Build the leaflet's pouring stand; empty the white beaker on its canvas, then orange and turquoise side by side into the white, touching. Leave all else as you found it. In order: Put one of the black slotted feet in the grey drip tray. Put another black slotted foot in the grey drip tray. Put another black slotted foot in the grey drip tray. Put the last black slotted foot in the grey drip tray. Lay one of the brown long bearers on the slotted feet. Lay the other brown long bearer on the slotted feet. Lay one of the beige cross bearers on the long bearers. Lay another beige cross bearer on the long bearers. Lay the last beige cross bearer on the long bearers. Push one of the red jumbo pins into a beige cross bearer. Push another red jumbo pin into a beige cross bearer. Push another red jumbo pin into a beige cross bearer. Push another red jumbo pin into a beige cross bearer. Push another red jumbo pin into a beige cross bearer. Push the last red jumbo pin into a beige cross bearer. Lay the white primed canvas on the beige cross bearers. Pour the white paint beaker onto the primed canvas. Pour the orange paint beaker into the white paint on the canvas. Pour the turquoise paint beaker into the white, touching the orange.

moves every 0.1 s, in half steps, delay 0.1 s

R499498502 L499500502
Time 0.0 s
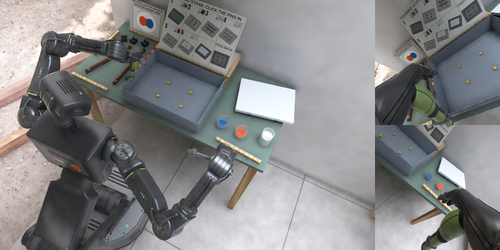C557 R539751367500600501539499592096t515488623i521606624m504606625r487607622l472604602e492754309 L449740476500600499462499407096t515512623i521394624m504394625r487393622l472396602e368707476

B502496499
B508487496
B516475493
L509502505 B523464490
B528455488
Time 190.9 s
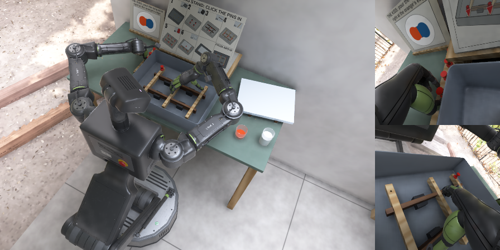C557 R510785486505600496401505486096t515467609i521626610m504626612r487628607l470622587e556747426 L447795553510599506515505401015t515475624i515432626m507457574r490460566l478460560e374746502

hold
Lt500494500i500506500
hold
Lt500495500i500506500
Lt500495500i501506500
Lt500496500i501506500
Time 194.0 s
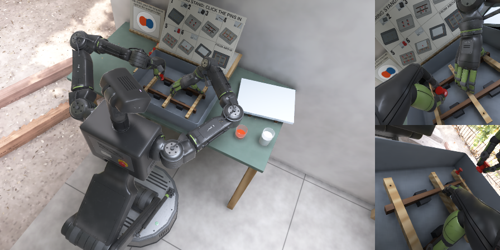C557 R511793486502600497401502490096t515467609i521626610m504627610r487628607l470622587e557752425 L478764486511599499446505416001t515465624i516443625m507456567r490459559l478459554e393724500

R498526499 L574498418500524500500
R497530498m500498503 L578500423500524500500
R499532497 L580502426498524499500
R499532497m500494505 L579508433498524499500
R499532497t500503503 L573514439500522500500e576502477
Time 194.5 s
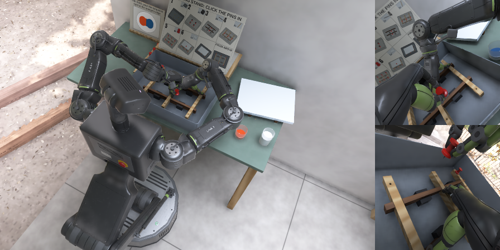C557 R510794486500600498401500490096t515465607i521627609m504633607r487628607l470622587e557753424 L499764464510599496429505430001t515466624i516444625m507456567r490459559l478459554e418720495

Rt500504503m500491506 L558524453499520497500e557508482
Ri499498502m500490507r500499501 L537534468499518497500
Rt500505504m500489508 L517546487498514499500
Rt500506505m501488508 L504552498500512500500
Rt500507505i499498501m501486508r501499501 L499546502501508498500
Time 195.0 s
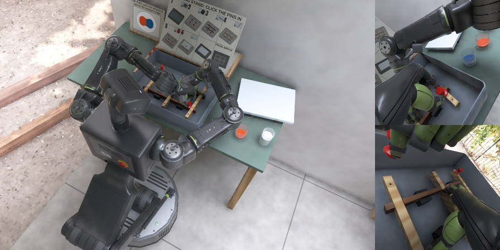C557 R510794486499600498401499490096t515464607i521627610m504634608r487628607l470622587e557753425 L510773455510599494418504442001t515466624i516444625m507456567r490459559l478459554e427726494

Rt500507506i499498501m501484509 L498534503501504498500
Rt500508506m500483509r501499500 L499518502
Ri499498501m500482510
Rt500509507m501481510
Rt500510507m501480510
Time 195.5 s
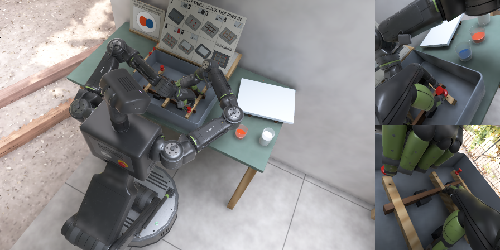C557 R510794486499600498401499490096t515464607i521626610m504632608r488627608l470622587e557753424 L510779455510599494417505445001t515466624i516444625m507456567r490459559l478459554e428729495

Rm501478510
Rt500511507m501477510r499501500
Rm501476510 L500500504
Rm501475510 L499500506
Rt500511508m501474511
Ri499500500m501473511 L498500503
Rm501473511
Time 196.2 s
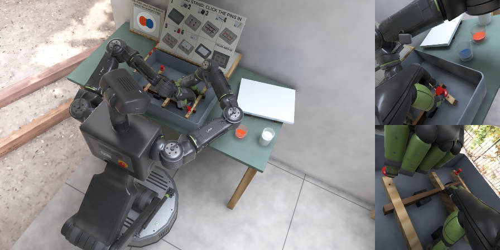C557 R510794486499600498401499490096t515465607i521625611m504631609r487628608l470622587e557753424 L510780455510599494417505445001t515466624i516444625m507456567r490459559l478459554e427729495

Ri499501500m501472511
Rm501471511 L501504503
Rt499511508m501470511 L500514504499500502500
Rt499511507 L500522504500500504500
Rm501469510 L500524504
L500520504501500503500
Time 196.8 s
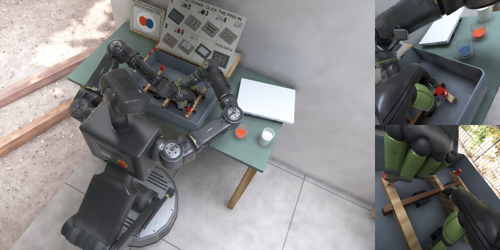C557 R509793486499600498401499490096t515466608i520626610m504630610r487628608l470622587e557753424 L510784456508600494417504445001t515466624i516444625m507456567r490459559l478459554e428731495

Ri501500500 L499514502
Ri501500499 L501510503
L501510503
L501508503
Rm501469509
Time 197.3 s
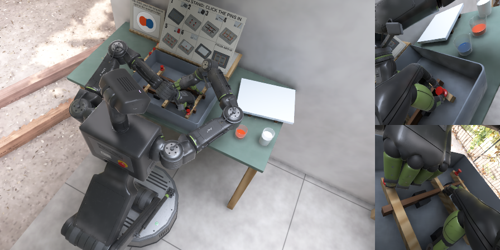C557 R509793486499600498401499490096t515466608i521626610m504629610r487628608l470622587e557753424 L510786456508600495417503445001t515466624i516444625m507456567r490459559l478459554e429732495

hold
hold
L502506501t500491497i501509497
L502510501t501485495i503514495m500500499r500499499
L501516503t501483495i503516494m500500497r500499498l500499498
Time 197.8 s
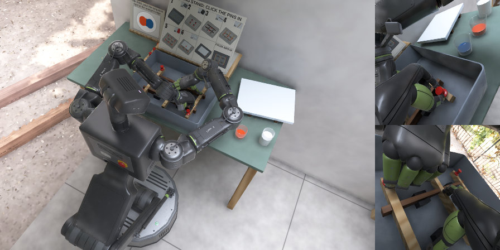C557 R509793486499600498401499490096t515466608i521626610m504628610r487628608l470622587e557753425 L510787456508600495417504445000t515464624i516444625m507456567r490458559l478459554e429733495

Rt500509506 L499518502
L500518500t502486495m500499498r500499498
L500522500m500499498
Rm501471510 L500522500
Rt500508506 L500524500
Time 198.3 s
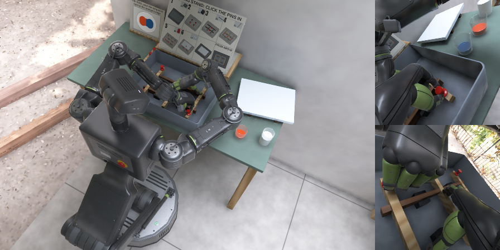C557 R509793486499600498401499490096t515466608i521626610m504628610r487628608l470622587e557753425 L510789456509600495417504445000t514463623i517444625m507455563r490457556l478458552e429734496

Rm501472510 L500520500
L500522500
L500524500
L499526502
hold
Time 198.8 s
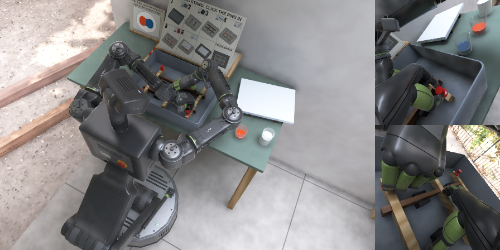C557 R509793486499600498401499490096t514466609i521626610m504628610r487628608l470622587e557753425 L510789456509599495417505445000t514464623i517444625m507455563r490457556l478458552e429734496

Rm501473510 L499526502
Rt500507505
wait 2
L499518502t501492498i501509497
L499512502t500499500i500501500
L501504503t500502500i500498500
Rm501473510 L501500503t500501500i500499500
Rt500507505 L501500503t501502500i500498500
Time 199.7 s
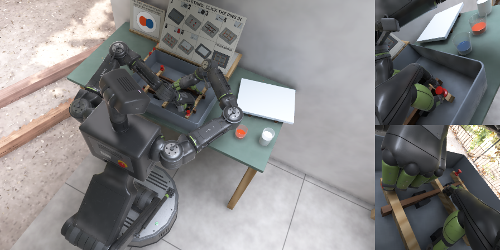C557 R509793486499600498401499490096t515466609i521626610m504628610r487628608l470622587e557753425 L510789456508600495417504445002t514465624i517443625m507455563r490457556l478458552e429734496

Lt500504500i499496500
Rm501474510 Lt501513501i499486500m500501505r500501502l500500502
Lt501510501i499486500m500501504r500502506l501502505
Li499492500m499501507r500501505l500501503
Lm499500506l501503504
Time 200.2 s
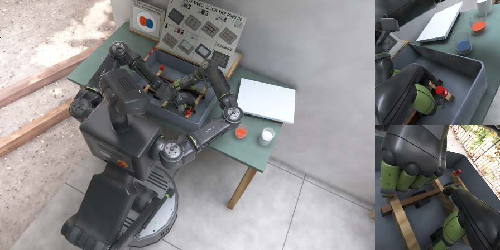C557 R509793486499600498401499490096t515466609i521626610m504628610r487628608l470622587e557753425 L510789456507600495417503445019t515477624i515429625m506456569r490459562l478460555e429734496

Lm500500506r500500502l501502503
L502496501i500501500m500501503l501501503
L502484501m500500502r500500502
L501470503t500499500r500501503l500499502
L501452503500496500500t500494499i500505499r500501502l500499501
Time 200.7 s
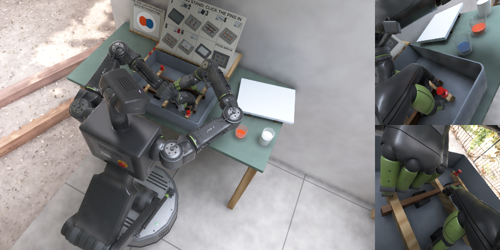C557 R509793486499600498401499490096t515466609i521626610m504628610r487628608l470622587e557753425 L510785456508600495417503445019t515477625i515429625m506457574r490459565l479461559e429732495

L499442502500492500500t500498500i500503500m500500501
Rt500506504 L495442504500490500500t500494499i500506499m500500499l500500499e493462489
L489452515498486499500t500501500i500499500m500500501l500501500e482466494
L474462533498482499500i500499500l500500501
L456470551500480500500m500500501
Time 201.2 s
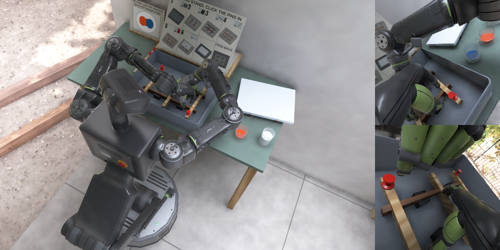C557 R509793486499600498401499490096t515466609i521626610m504628610r487628608l470622587e557753425 L507772459509599495423504436014t515473624i516432625m506457574r490460566l479461560e425724494

L441480565500478500500
L431488573500476500500
L428496579500476500500l500500499
Rt501505504 L430498580500478500500e414506517
L434500584499478502500
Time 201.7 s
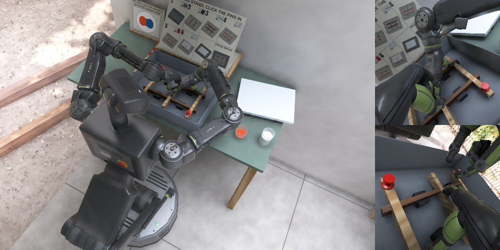C557 R509793486499600498401498490096t515466609i521626610m504628610r487628608l470622587e557753424 L487769480511599498440504420015t515474624i516432625m506457574r490460566l478461559e404725500

Rm500474510 L440500587499476502500
L443502589500476500500
L448500592500476500500
L452500595502478501500
Rt500506504 L458500596502478501500e451512497
